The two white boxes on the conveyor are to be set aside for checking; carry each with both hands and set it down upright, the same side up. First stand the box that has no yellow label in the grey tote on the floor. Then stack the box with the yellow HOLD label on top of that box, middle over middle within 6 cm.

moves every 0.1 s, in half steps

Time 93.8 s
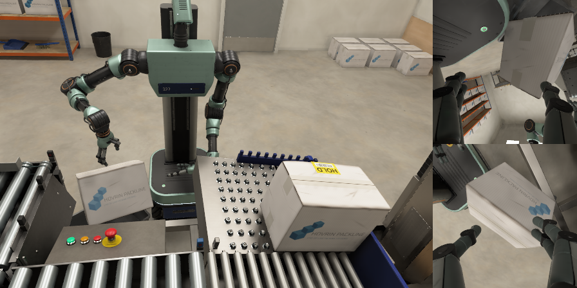C538 R386743524502599516462516409088t500449646i512555647m488554646e336686577 L459801562408535515472463411126t500572647i512426647m488426647e511727612

hold
Rt500498500
hold
hold
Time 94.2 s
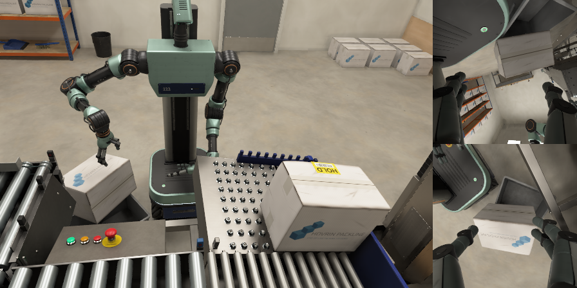C538 R386743524502599516461515409092t500445646i512554647m488554646e336685577 L459801562408535516471463412126t500575645i512426647m488426647e510727611

hold
hold
hold
hold
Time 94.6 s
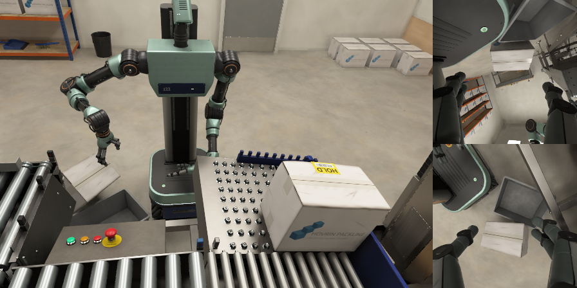C538 R386743524502599516461515409092t500445646i512554647m488554646e336685577 L459801562408535516471463412126t500575645i512426647m488426647e510727611

hold
hold
hold
hold
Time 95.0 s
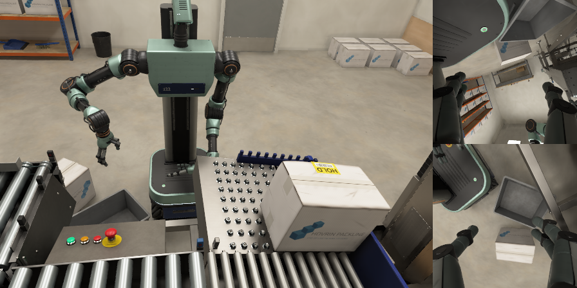C538 R386743524502599516461515409092t500445646i512554647m488554646e336685577 L459801562408535516471463412126t500575645i512426647m488426647e510727611

hold
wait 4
R491500503500494506500t500497500i500503500m500503500 L510498507501500503500t500496500i500503500m500503500
R477502506499486510500t500488500i500511500m500512500 L524496516505502506500t500488500i500512500m500512500
R466504508500478515500t500481500i500515501m500515501 L540496527508502507500t500488500i500512500
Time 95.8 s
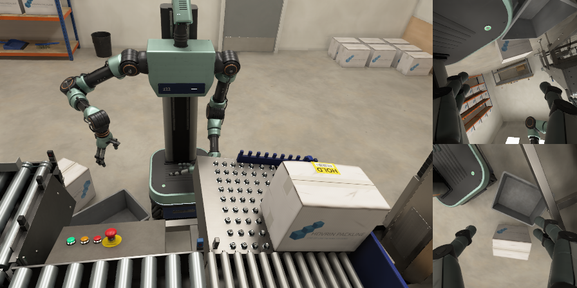C538 R383744524496599515467513407106t500438646i512561647m488561647e336685577 L462800564407532517471464411116t500567646i512434647m488434648e512727612

R455504511502472520500i500511501 L550494534510502507500t500490499i500511499m500510499
R450506514504470522500t500491499i500510499m500510499 L553492539510502507500t500493499i500511499m500510499
R445506514506468523500t500497499m500506499 L553492539510502507500t500494500i500511500m500511500
R448504513506470521500t500499500 L551494539510502507500t500495500i500513500m500512500
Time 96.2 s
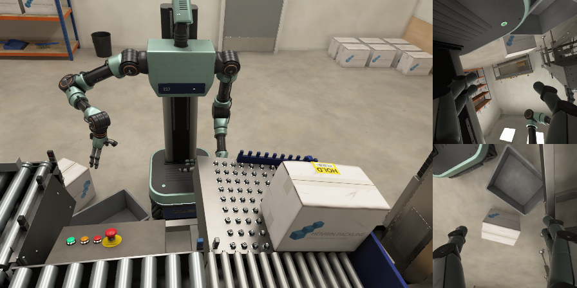C538 R371745527478596516487513402126t500425645i512573647m488573646e334682579 L473799572406526521472470409094t500558645i512447646m488446647e520728615

R448502511508470521500m500502500 L552492541511502505500t500494500i500513500m500512500
R446502512509470524500 L553490544511502505500t500493500i500512500m500511500
R445504514509472524500 L550492543511502505500t500492500i500512500m500512500
R443502514512472523500 L551492545513502506500t500491500i500505500m500511500
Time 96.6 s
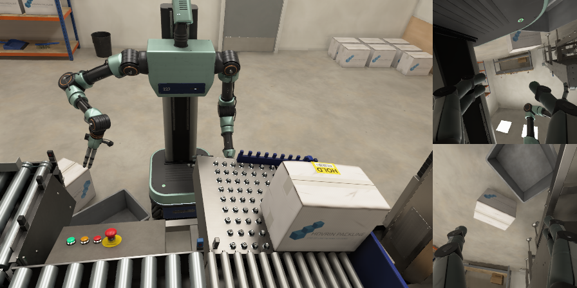C538 R359746529459590515506520402126t500425646i512574646m488574646e334681580 L484797581405521524471477407072t500550645i512461646m488460647e528727620

R444500512512474523500 L549490545513502504500t500491500i500505500m500505500
R442500511514474523500 L550492549515500505500t500491500i500503500m500504500
R442498511514474523500 L549490551515500505500t500491500i500503500
R440498511515476526500 L550490555518498503500t500497500i500503500m500504500
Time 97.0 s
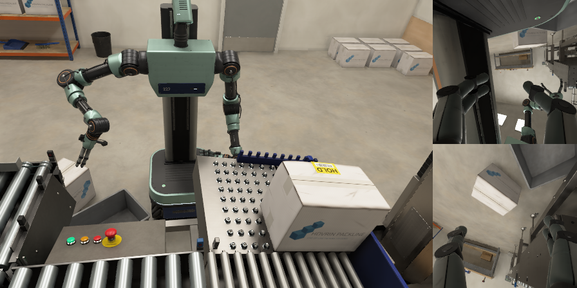C538 R346746531442580514520531407126t500425646i512574646m488574646e332678582 L495795591405516526472486405057t500539645i512465646m488465647e536725624

R439496508515476526500 L547488559518496503500t500489498i500511498m500510498
R437496508515478526500 L544488562520496504500t500497500i500502500m500502500
R434492503514478528500 L544488566522494505500t500489499i500507499m500506499
R433490500514480529500 L546488569524492503500t500502501i500495501m500495501
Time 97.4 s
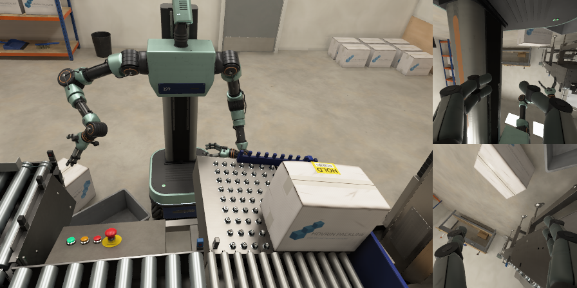C538 R332745532426566512527546416126t500425646i512574646m488574646e332677584 L504793605403509524476501403043t500531645i512471646m488471646e543722630

R434488498511480531500 L543486570524492503500
R432486496511480533500 L542484574527490502500
R431484493511482531500 L540484573527490500500
R432482491513484533500 L541484576527488500500
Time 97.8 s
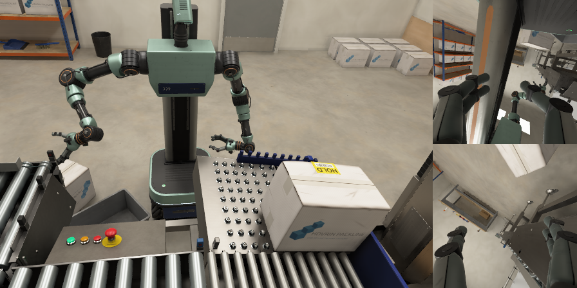C538 R316742531411546506526560424126t500425646i512574646m488574646e332678587 L513789620402505518483519403052t500535645i512466647m488466647e549716637

R432480489513484533500 L541482576527488500500
R430478489513486533500 L542480580530488497500
R429474484510486535500 L542480580531488495500
R430472482510488535500 L545478583531488495500
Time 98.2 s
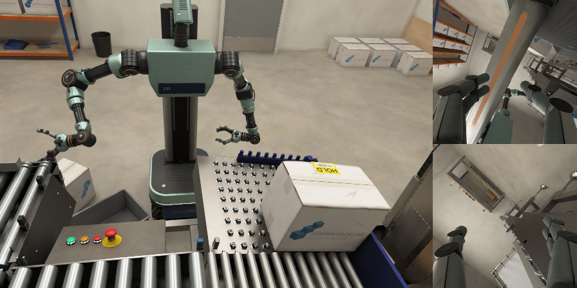C538 R301737527403522500517572432126t500425646i512574646m488574646e334681590 L522785637401504509493541409052t500535645i512466647m488466647e554710644

R431470480510490535500 L545476583531486493500
R429466478510490535500 L547474586532486491500
R432468477511492533500 L545474583533488489500
R446472479509494526500 L537478570526490491500
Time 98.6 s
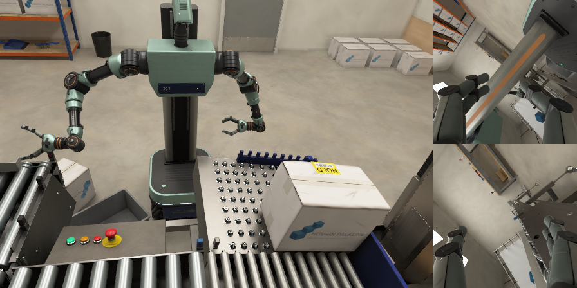C538 R286729523400499495502579439126t500425646i512574646m488574646e335684590 L532780655401510501505561421052t500535645i512466647m488466647e560702650

R462478486507496519500 L526484550519494493500
R480486492 L515490526
L506496508503500499500
L500500500
R502500501
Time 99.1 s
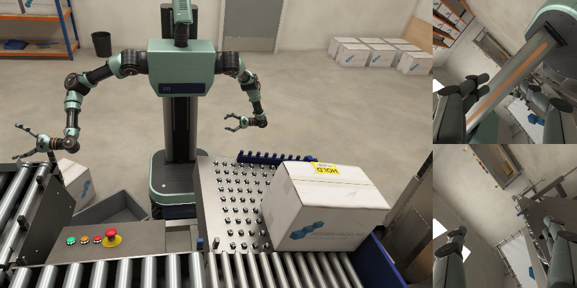C538 R282727521400493493498581441126t500425646i512574646m488574646e336685590 L535779659401512500508565425052t500535645i512466647m488466647e561699652

hold
hold
R501500498
hold
hold
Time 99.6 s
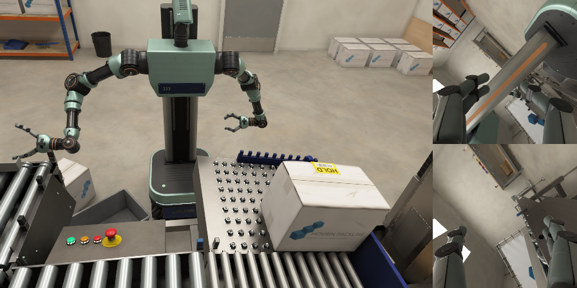C538 R282727521400493493498581441126t500425646i512574646m488574646e336686590 L535779659401512500508565425052t500535645i512466647m488466647e561699652

hold
R503500499 L500500500
R503506499e502510501 L500506500e500506500
R500514500e500516500 L500514500e500514500
R500522500e500524500 L500522500e499522502
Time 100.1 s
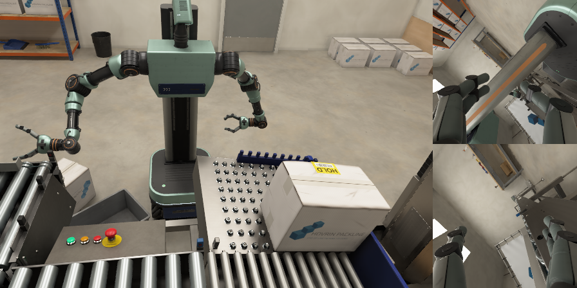C538 R282729521400493493498581441126t500425646i512574646m488574646e336688590 L534780659401512500508565425052t500535645i512466647m488466647e561701652

R500528500e500530500 L500530500e501530503
R500536500e500538500 L500536500e499538502
R500542500e502546501 L500544500e499546497
R501548498e508554502 L502550501e497552491
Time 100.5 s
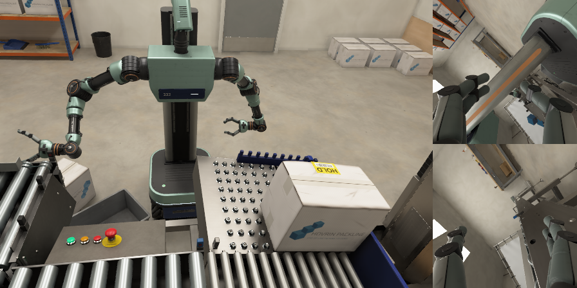C538 R282737521400493493498581441126t500425646i512574646m488574646e337696590 L534788659401512500508565425052t500535645i512466647m488466647e561709651

R501548498e508556502 L502550501e497554491
R500544500e503548503 L501544498e499546497
R500540500e499540502 L501540498e499540502
R502538501e499540502 L502540501e501540503
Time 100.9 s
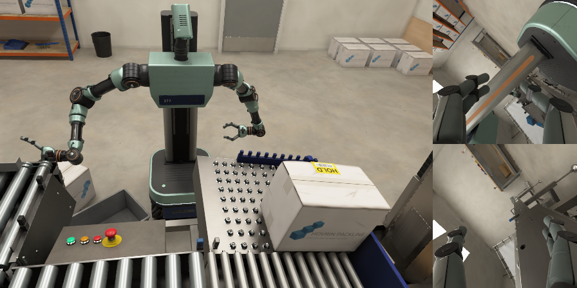C538 R282747521400493493498581441126t500425646i512574646m488574646e338706590 L534798659401512500508565425052t500535645i512466647m488466647e561719650

R502540501e500542500 L502540501e500542500
R500538500e500540500 L500538500e501538503
R500538500e500540500 L500540500e500540500
R500538500e500540500 L500540500e500540500
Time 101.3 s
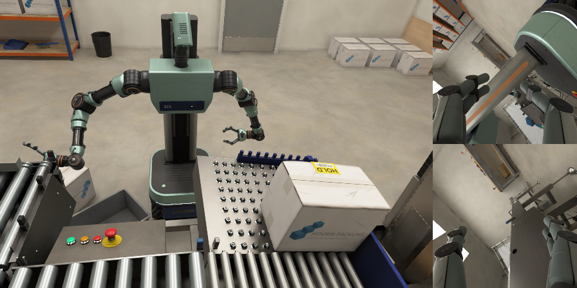C538 R282755521400493493498580441126t500425646i512574646m488574646e338715590 L534807659401512500508565425052t500535645i512466647m488466647e561728650

R501538498e500542500 L500540500e499540502
R501536498e498538499 L500536500e501536504
R500540500e502542501 L500540500e500542500
R500542500e501544503 L500542500e499544497
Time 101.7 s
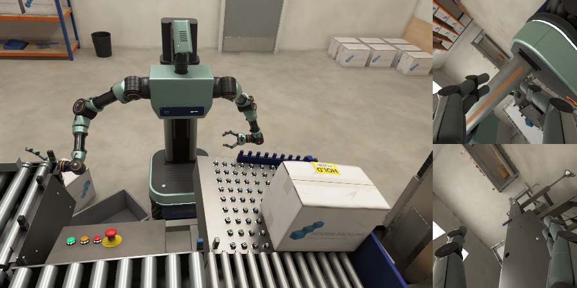C538 R282764521400493493498581441126t500425646i512574646m488574646e338723590 L534815659401512500508565425052t500535645i512466647m488466647e561736650

R500536500e498538499 L500538500e501538503
R502538501e500540500 L502540501e500540500
R502540501e502542501 L502540501e500540500
R500538500e500542500 L501538498e499540502
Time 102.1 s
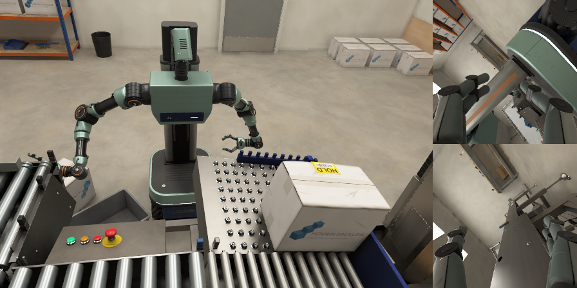C538 R283773521400493493498581441126t500425646i512574646m488574646e338732590 L534824659401512500508565425052t500535645i512466647m488466647e561745650

R500536500e500538500 L500538500e501538503
R500538500e500540500 L500538500e501538503
R500538500e500540500 L500538500e501538503
R500538500e502542501 L500540500e500540500
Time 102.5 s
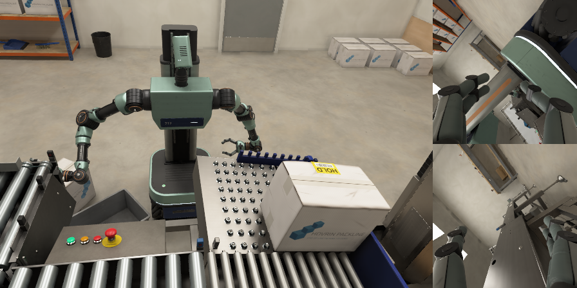C538 R282781521400493493498580441126t500425646i512574646m488574646e338740590 L534832659401512500508565425052t500535645i512466647m488466647e561753650

R500538500e500540500 L500540500e500540500
R500540500e500542500 L500540500e500540500
R501536498e498538499 L502536501e501536504
R501538498e500540500 L500540500e500540500
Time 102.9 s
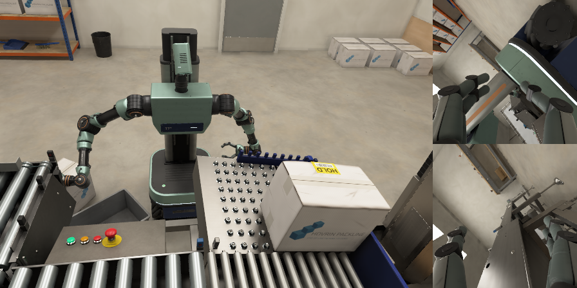C538 R282790521400493493498580441126t500425646i512574646m488574646e338749590 L535841659401512500508565425052t500535645i512466647m488466647e561762650

R500540500e500542500 L500540500e499540502
R500540500e499542502 L500540500e500540500
R502538501e500540500 L500540500e501540503
R502538501e500540500 L501540498e499540502
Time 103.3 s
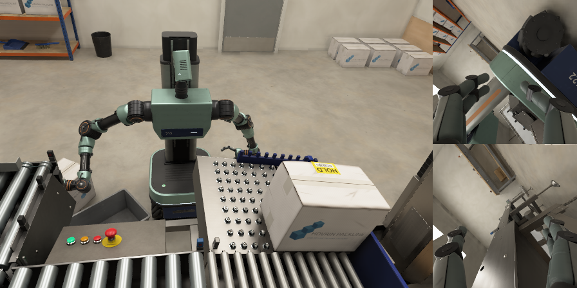C538 R282798521400493493498581441126t500425646i512574646m488574646e338758590 L534850659401512500508565425052t500535645i512466647m488466647e561771650

R500538500e500540500 L500538500e500540500
R500538500e500540500 L500538500e500538500
R500534500e498534499 L500536500e501534504
R500528500e492526498 L500530500e505526512
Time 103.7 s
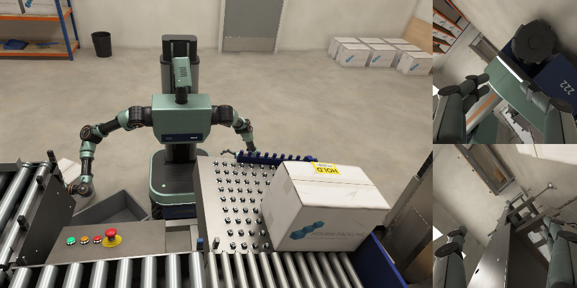C538 R282806521400493493498580441126t500425646i512574646m488574646e337766590 L534858659401512500508565425052t500535645i512466647m488466647e561778650

R500522500e490518497 L500522500e505520512
R500512500e496512499 L502512501e502512507
Re500508500 L500506500e500506500
Le498502499
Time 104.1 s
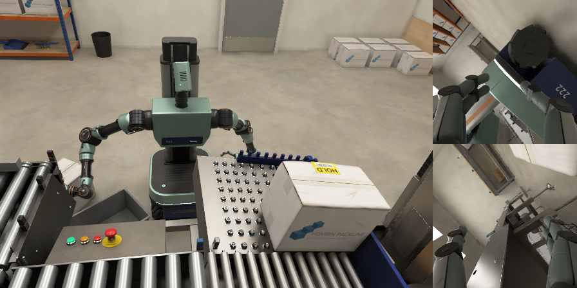C538 R282809521400493493498580441126t500425646i512574646m488574646e336768590 L534861659401512500508565425052t500535645i512466647m488466647e561781652

hold
hold
hold
R494506492499504496500 L501500511503500499500
R489514482497510489500 L501498523504502499500
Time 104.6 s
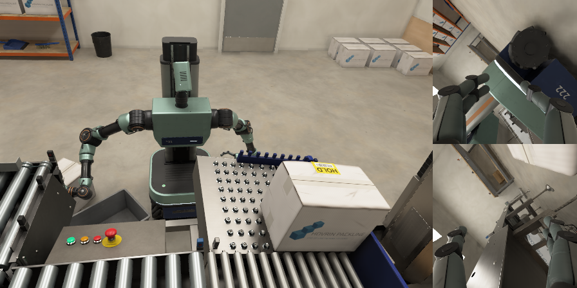C538 R282811520400495495499580440126t500425646i512574646m488574646e336769589 L535861661401513500508566425052t500535645i512466647m488466647e561781652

R483526474496516480500 L503496537505506497500
R481534467498518472500 L502496547506508495500
R479540466503518470500 L502496553506510495500
R478542470508518469500 L502496553508510496500
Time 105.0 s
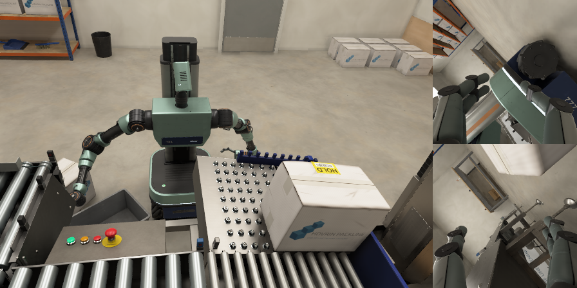C538 R277819514402515509506580440126t500425646i512574646m488574646e341776582 L535860671401515507506569428052t500535645i512466647m488466647e561780653

R478544476510516468500 L503496551508510494500
R479544479512512468500 L504496549506508494500
R480544483515510467500 L504496547506508495500
R481542488515508467500 L504496547506510495500
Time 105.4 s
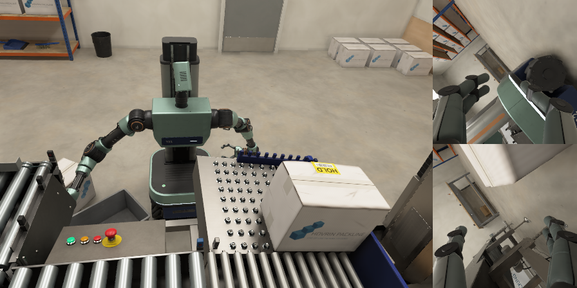C538 R273829510409536521520582447126t500425646i512574646m488574646e346781571 L536860681403519513504572431052t500535645i512466647m488466647e561779655

R481544494515506465500 L502496547506510495500
R482544498515504465500 L503496545508510496500
R480542504515502467500 L501496542506510495500
R481540509513500466500 L502496540506508495500
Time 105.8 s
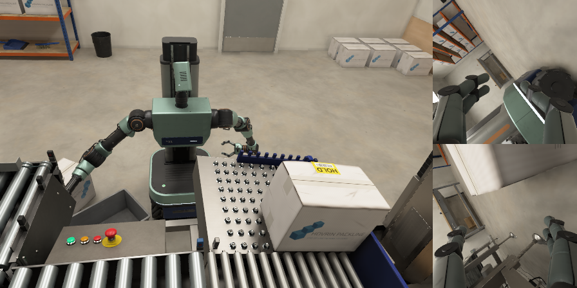C538 R269839510421555528539580455126t500425646i512574646m488574646e348781562 L536859691405521521502575434052t500535645i512466647m488466647e560778656

R481538515511498464500 L502496540506508495500
R481536521511498464500 L502498540506510495500
R480536529507498464500 L503496539505510497500
R482536532502500465500 L503496537503508497500
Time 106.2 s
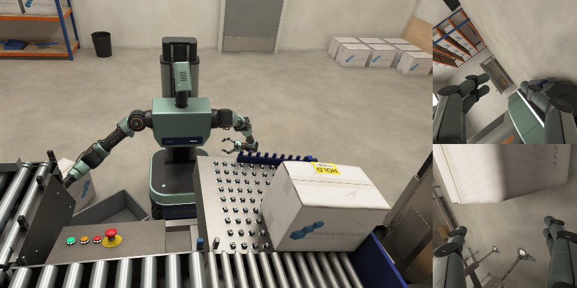C538 R265848516438572532560570461126t500425646i512574646m488574646e348777555 L537858700407523528500577437052t500535645i512466647m488466647e560778657

R485526529499500470500 L503496530503506497500
R493518523496500478500 L501496523503506499500
R496508511497500489500 L501500511
R499502504
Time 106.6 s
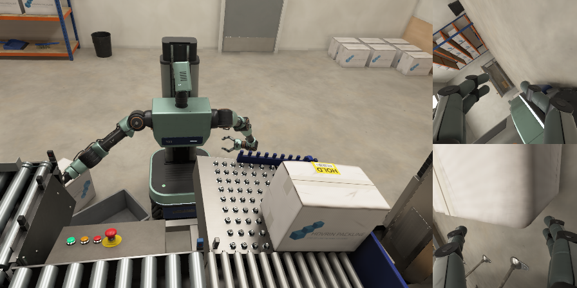C538 R264852519448580530569560460126t500425646i512574646m488574646e347774552 L537858704408523531499578438052t500535645i512466647m488466647e559778657

L500500500
hold
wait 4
R499496502
hold
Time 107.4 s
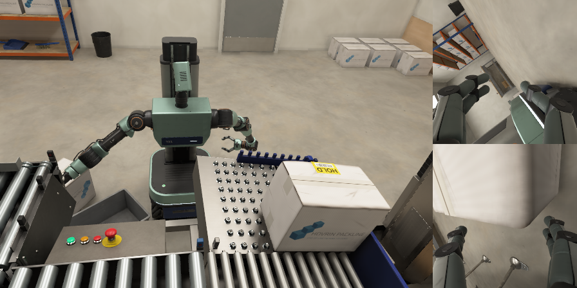C538 R264851520448580530569560460126t500425646i512574646m488574646e347773552 L537858704408523531499578438052t500535645i512466647m488466647e559778657

R500498500
hold
R501500504
R504498514
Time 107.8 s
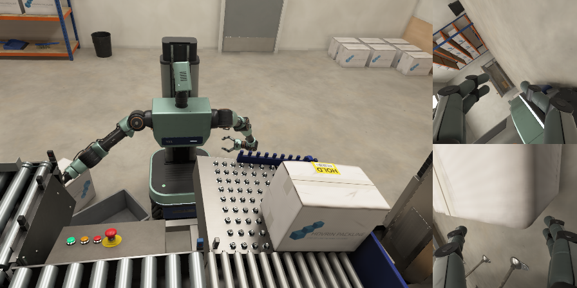C538 R264851520448580530569560460126t500425646i512574646m488574646e347774553 L537858704408523531499578438052t500535645i512466647m488466647e559778657

R509498524
R514500529
R511500531503502499500
R507500531503506499500
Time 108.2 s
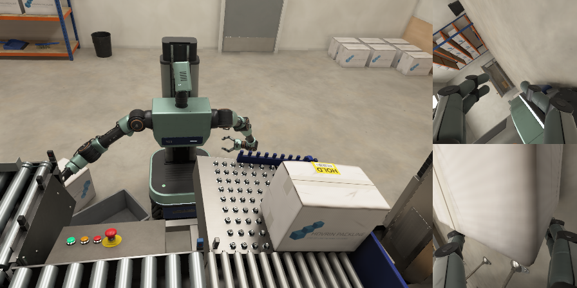C538 R266852525448580531569560460126t500425646i512574646m488574646e342774564 L537858704408523531499578437052t500535645i512466647m488466647e559778657

R503500543504510499500
R502502559505512497500
R501500570505516497500
R502502574505518497500
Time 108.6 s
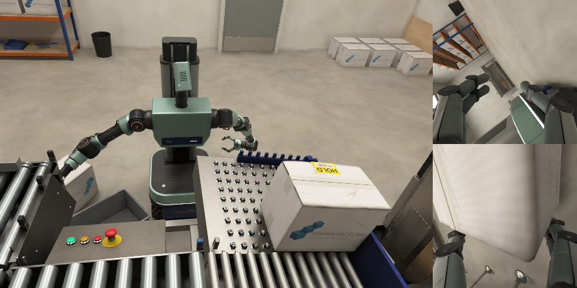C538 R266852535451579537567561458126t500425646i512574646m488574646e339771570 L537858704408523531499578438052t500535645i512466647m488466647e559778657

R502502574506518495500
R502500574506518495500t500499499i500500501
R503500572505518497500
R505500573505518497500i500499501
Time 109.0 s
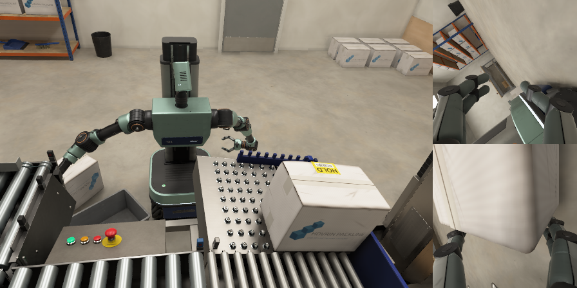C538 R267852550457578545564561453126t500425645i512575647m488574646e335766577 L537858704408523531499578438052t500535645i512466647m488466647e559778657

R505500571503518497500
R505500573503518497500
R505500571505520497500
R507500571505520497500i500499500
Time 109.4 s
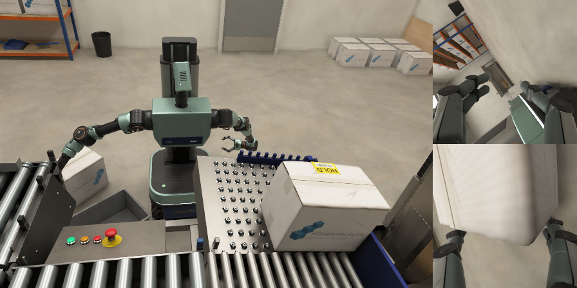C538 R268852564465578552560561449126t500425645i512574647m488574646e332760582 L537858704408523531499578438052t500535645i512466647m488466647e559778657

R507500571505520497500
R509500572505520497500
R509500572503520497500t500500501
R510500570503520497500
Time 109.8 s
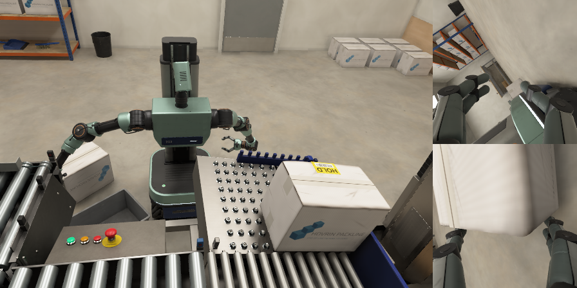C538 R270853578473577558555562444126t500424645i512573647m488574646e331756585 L537858704408523531499578438052t500535645i512466647m488466647e559778657

R511498573505520497500
R512500571503520497500i500500499
R512500569503520497500
R515500567504522495500i500501499
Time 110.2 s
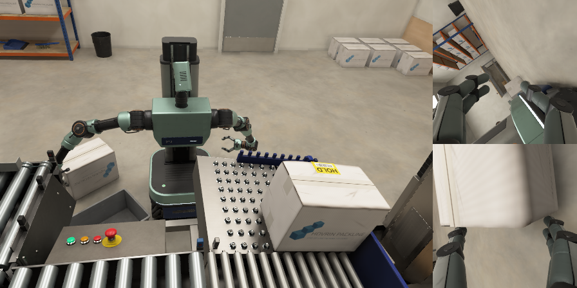C538 R272853593483575563550562440126t500424646i512573646m488574646e330754587 L537858704408523531499578438052t500535645i512466647m488466647e559778657

R516500570504522495500t500501500i500501500
R517500568503520497500
R518500570505520497500
R518500569503520497500
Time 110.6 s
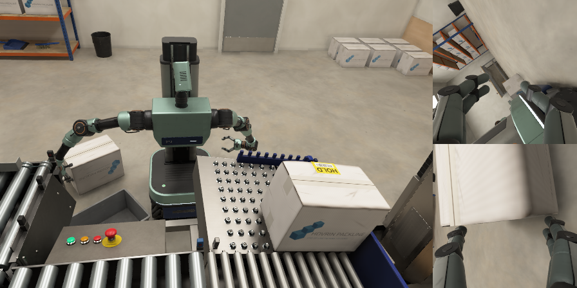C538 R276853606494574567545562436126t500425646i512575646m488574646e330754591 L537858704408523531499578437052t500535645i512466647m488466647e559778657

R522502570503522497500
R523500568503520497500t500501500
R525500567503520497500
R527500567503520497500i500499501
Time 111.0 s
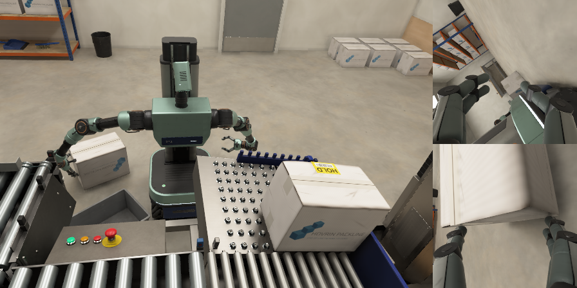C538 R280853620505572569538563432126t500425645i512575646m488574646e331755596 L537858704408523531499578437052t500535645i512466647m488466647e559778657

R528500559503520497500
R526500552503518497500
R519500541503514499500
R515500532501510498500
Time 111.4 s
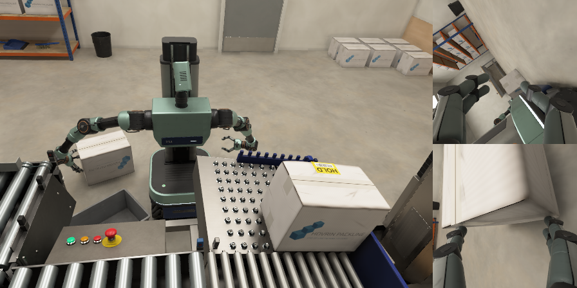C538 R285853630515570570533563430126t500425645i512574647m488574646e333757599 L537858704408523531499578437052t500535645i512466647m488466647e559778657

R511500520500508500500
hold
hold
hold
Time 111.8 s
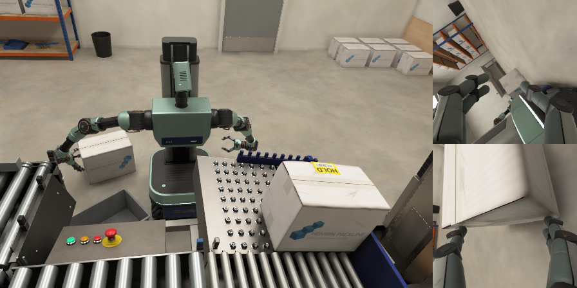C538 R286853632517570570532563429126t500425645i512574647m488574646e333757600 L537858704408523531499578437052t500535645i512466647m488466647e559778657

R509500518500506500500
R519500533501510498500
R532500552503518497500
R541502565504522495500t500501501i500500499
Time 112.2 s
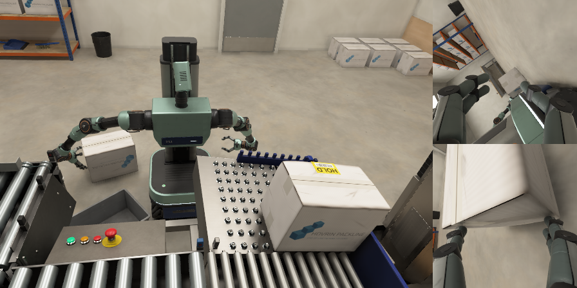C538 R290853640523568569528563428126t500425645i512574647m488574646e334758602 L537858704408523531499578437052t500535645i512466647m488466647e559778657

R546502569502522494500
R548502567502522494500t500501501
R551500566504522495500
R555502565504522495500
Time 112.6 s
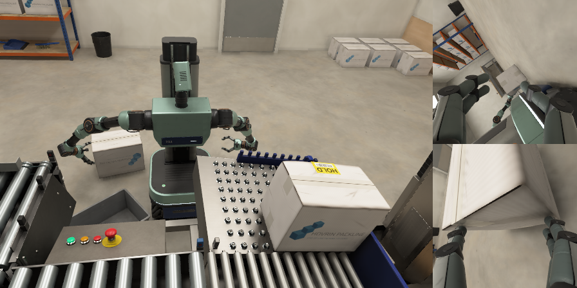C538 R300853653536565567521564426126t500424646i512574646m488574646e337761609 L537858704408523531499578437052t500535645i512466647m488466647e559778657

R552502560502520494500
R557502560502520492500
R562502557502520492500t500502501i500499501
R564502556502520494500
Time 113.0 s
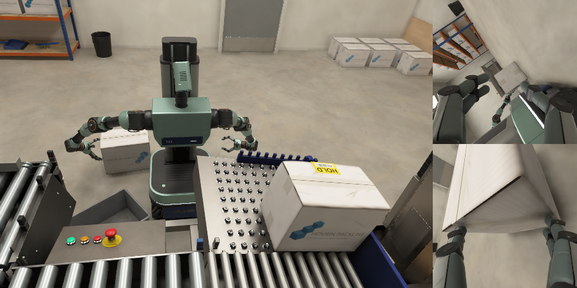C538 R311853665548562562516564425126t500424646i512575646m488574646e340764614 L537858704408523531499578437052t500535645i512466647m488466647e559778657

R565502554502520494500
R566502550502520492500
R569504547502520492500t500503500
R570502545502520492500
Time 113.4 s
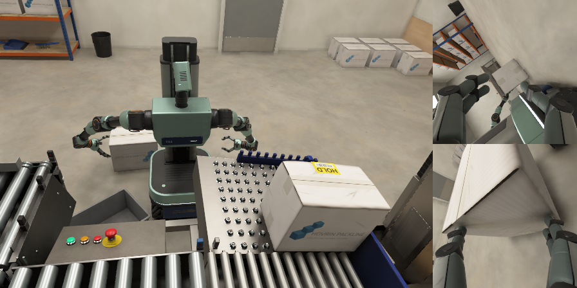C538 R325854675559557557510565424126t500424645i512574646m488574646e344766620 L537858704408523531499578437052t500535645i512466647m488466647e559778657

R572502543502518492500i500499501
R575504540500518492500t500503501
R576504538500518492500i500498501
R577504535500518492500
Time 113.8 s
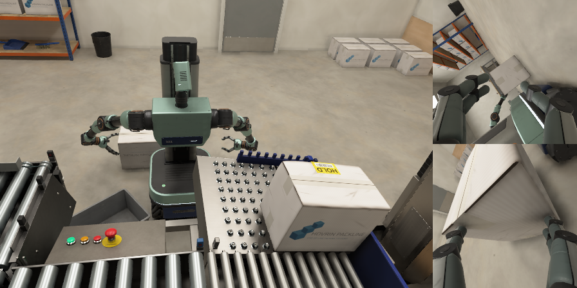C538 R339854682568553550506565424126t500425645i512574647m488574646e349768626 L537858704408523531499578437052t500535645i512466647m488466647e559778657

R580502531501518490500
R581502529501516490500
R580504527501516490500t500503502i500499500
R582504527503516490500
